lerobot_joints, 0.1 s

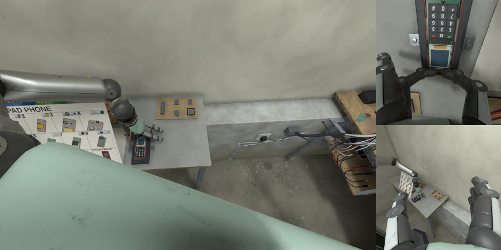R joints -21 60 61 129 -60 46 167, 400 -291 553, 42 90 -15, 91 -42 2, 126, tips 0 -75 145, 23 74 147, 0 74 147, -23 74 147. L joints 62 68 -100 110 -55 -19 55, 380 345 26, 2 -7 -100, -34 94 -7, 7, tips 0 15 129, 23 -95 136, 0 -10 131, -23 -94 136. Torso joints 842. Base. Head 19 60. Camera 116 21 752, 47 16 -87, 32 -95 0
{"right_j1.pos": -21.3, "right_j2.pos": 59.7, "right_j3.pos": 61.4, "right_j4.pos": 128.9, "right_j5.pos": -59.7, "right_j6.pos": 45.9, "right_j7.pos": 167.2, "right_grip.pos": 100, "right_thumb_x.pos": 0.0, "right_thumb_y.pos": -75.3, "right_thumb_z.pos": 145.1, "right_index_x.pos": 23.0, "right_index_y.pos": 73.6, "right_index_z.pos": 146.7, "right_middle_x.pos": 0.0, "right_middle_y.pos": 73.6, "right_middle_z.pos": 146.7, "right_ring_x.pos": -23.0, "right_ring_y.pos": 73.6, "right_ring_z.pos": 146.7, "left_j1.pos": 62.4, "left_j2.pos": 68.4, "left_j3.pos": -100.1, "left_j4.pos": 109.8, "left_j5.pos": -54.9, "left_j6.pos": -18.6, "left_j7.pos": 55.3, "left_grip.pos": 6, "left_thumb_x.pos": 0.0, "left_thumb_y.pos": 14.9, "left_thumb_z.pos": 128.9, "left_index_x.pos": 23.0, "left_index_y.pos": -95.1, "left_index_z.pos": 135.6, "left_middle_x.pos": 0.0, "left_middle_y.pos": -10.0, "left_middle_z.pos": 130.6, "left_ring_x.pos": -23.0, "left_ring_y.pos": -94.1, "left_ring_z.pos": 136.0, "t1.pos": 842.2, "forward.pos": 0.0, "left.pos": 0.0, "turn_left.pos": 0.0, "pan.pos": 18.9, "tilt.pos": 59.9}

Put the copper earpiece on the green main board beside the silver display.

{"right_j1.pos": -21.3, "right_j2.pos": 59.7, "right_j3.pos": 61.4, "right_j4.pos": 128.9, "right_j5.pos": -59.7, "right_j6.pos": 45.9, "right_j7.pos": 167.2, "right_grip.pos": 100, "right_thumb_x.pos": 0.0, "right_thumb_y.pos": -75.3, "right_thumb_z.pos": 145.1, "right_index_x.pos": 23.0, "right_index_y.pos": 73.6, "right_index_z.pos": 146.8, "right_middle_x.pos": 0.0, "right_middle_y.pos": 73.6, "right_middle_z.pos": 146.8, "right_ring_x.pos": -23.0, "right_ring_y.pos": 73.6, "right_ring_z.pos": 146.8, "left_j1.pos": 62.4, "left_j2.pos": 68.4, "left_j3.pos": -100.1, "left_j4.pos": 109.8, "left_j5.pos": -54.9, "left_j6.pos": -18.6, "left_j7.pos": 55.3, "left_grip.pos": 8, "left_thumb_x.pos": 0.0, "left_thumb_y.pos": 15.5, "left_thumb_z.pos": 128.7, "left_index_x.pos": 23.0, "left_index_y.pos": -95.6, "left_index_z.pos": 135.9, "left_middle_x.pos": 0.0, "left_middle_y.pos": -12.7, "left_middle_z.pos": 130.6, "left_ring_x.pos": -23.0, "left_ring_y.pos": -95.0, "left_ring_z.pos": 135.6, "t1.pos": 842.2, "forward.pos": 0.0, "left.pos": 0.1, "turn_left.pos": 0.0, "pan.pos": 18.8, "tilt.pos": 59.9}
